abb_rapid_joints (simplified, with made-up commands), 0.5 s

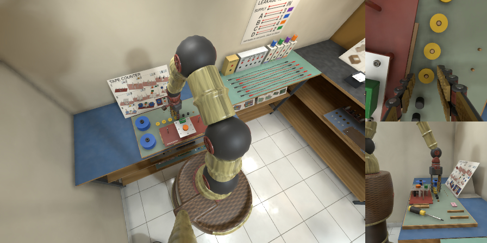R joints 5 18 39 97 0 27 76, 531 -48 857, 0 0 -100, 99 16 0, 39. Torso joints 254. Camera 35 160 1728, 43 -23 -87, -47 -88 0
MoveAbsJ [5.4,17.5,38.9,96.8,-0.2,26.6,75.6], v10, fine, tool0;
g_MoveTo 38.9;
Set_torso [253.9];

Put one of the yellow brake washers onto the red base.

MoveAbsJ [5.5,18.6,39.4,96.3,-0.3,25.6,75.6], v30, fine, tool0;
